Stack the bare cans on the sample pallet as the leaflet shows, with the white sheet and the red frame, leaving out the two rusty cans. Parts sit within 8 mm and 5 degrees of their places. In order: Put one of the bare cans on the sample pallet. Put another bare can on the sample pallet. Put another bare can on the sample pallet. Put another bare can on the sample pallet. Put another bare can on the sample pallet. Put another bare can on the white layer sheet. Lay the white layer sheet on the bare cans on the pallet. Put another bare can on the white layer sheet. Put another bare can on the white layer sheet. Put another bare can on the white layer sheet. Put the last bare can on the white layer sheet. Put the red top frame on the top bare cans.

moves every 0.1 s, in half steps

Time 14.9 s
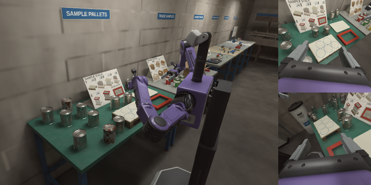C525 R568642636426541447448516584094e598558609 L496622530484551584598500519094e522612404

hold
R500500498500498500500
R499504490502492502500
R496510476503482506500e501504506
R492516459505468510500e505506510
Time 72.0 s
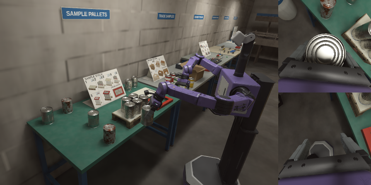C525 R589653577473585455441523578094e649600673 L519656502454589501501500600089e612605451

R483480484427584443500
R471472489416596432500e528534527
R458464500407606421500e532540529
R442458517397612411500e536542529
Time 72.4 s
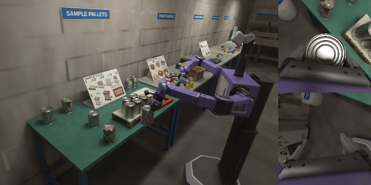C525 R586650575472571435494566575094e653605678 L519656502454589501501500600089e612605451

R428452538388614404500e540536528
R414454565380616399500e546536528
R405458594371616396500e552538529
R401468626364614398500e554538527
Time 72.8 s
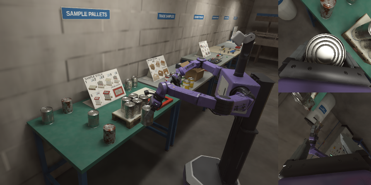C525 R570642584450538422574566484094e661611683 L519656502454589501501500600089e612605451

R402480656358610403500
R412494681355606413500
R426512698354602423500e555528519
R445526710359598435500e557520517
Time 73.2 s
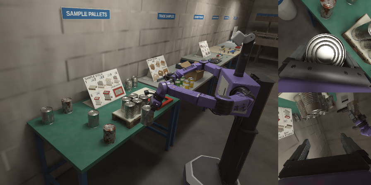C525 R554640614418515445551475417094e671617686 L519656502454589501501500600089e612605451

R467538710366592450500e551514513
R488546706375588463500e547512510
R505550691388582476500
R519550670403572485500
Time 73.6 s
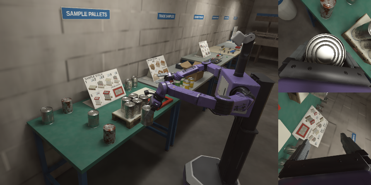C525 R550647650402512487496412452094e679619688 L519656502454589501501500600089e612605451

R527546645420562491500
R528538617438550497500
R525530585456538498500
R518520552472526500500
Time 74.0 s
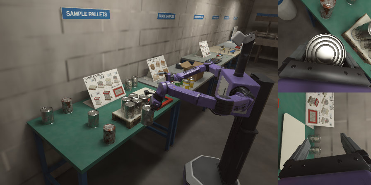C525 R554655672402516514484401496094e684620689 L519656502454589501501500600089e612605451

hold
hold
R502498500
R502498500
hold
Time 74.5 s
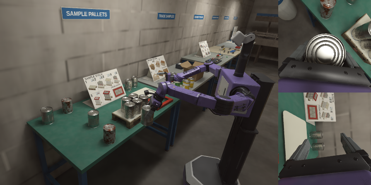C525 R555656676403517518483401503094e685621689 L519656502454589501501500600089e612605451

R502500502
R509512509
R516528520
R529552537
R536570549500502502500
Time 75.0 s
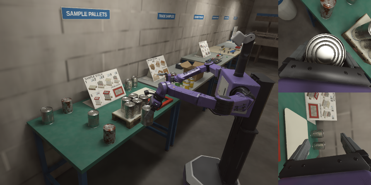C525 R557660678403517518483401503094e687621689 L519656502454589501501500600089e612605451

R545588562
R549594565500504500500
R550596569
R550594565500504500500
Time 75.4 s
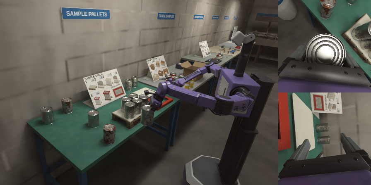C525 R565676689403517520484401503094e689623689 L519656502454589501501500600089e612605451

R545586560
R540576552
R531556541
R523542530
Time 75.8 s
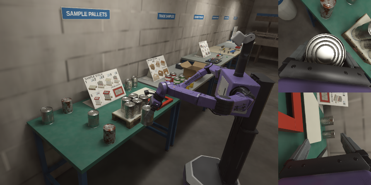C525 R572690699404516521484401503094e689626689 L519656502454589501501500600089e612605451

R513522517
hold
R504502502
hold
R502500500
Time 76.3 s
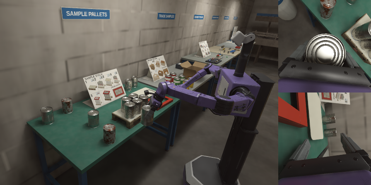C525 R574693701404516521484401503094e688626689 L519656502454589501501500600089e612605451

hold
hold
hold
R500500500
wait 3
R490508503
R475516506
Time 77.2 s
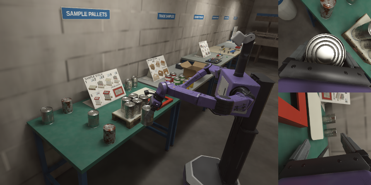C525 R573693701404516521484401503094e687627689 L519656502454589501501500600089e612605451

R461524509500502500500
R455524510
R451516510
R453508512
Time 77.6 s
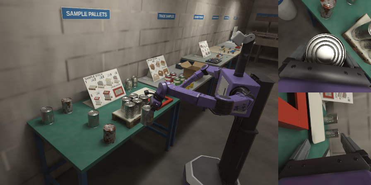C525 R565698703404516522484401503094e679630687 L519656502454589501501500600089e612605451

R457500510
R467498509
R480498504
hold
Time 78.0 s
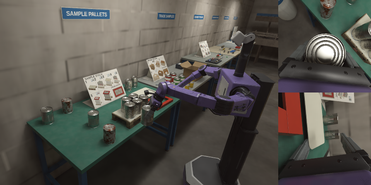C525 R559698704404516522484401503094e673631686 L519656502454589501501500600089e612605451

hold
hold
R502498500500500500460
R502500502500500500460
